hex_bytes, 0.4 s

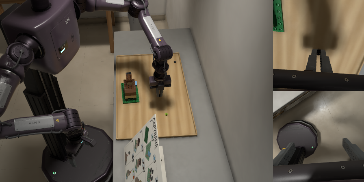R -280 1158 700, 0 100 0, -37 0 -93, 110. L 95 1195 1087, 1 100 0, 99 -1 10, 8. Base. Camera 1286, -2 73 68, 100 3 0

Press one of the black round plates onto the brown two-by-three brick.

800800800800800800000A454925CE800800800FFF800800800
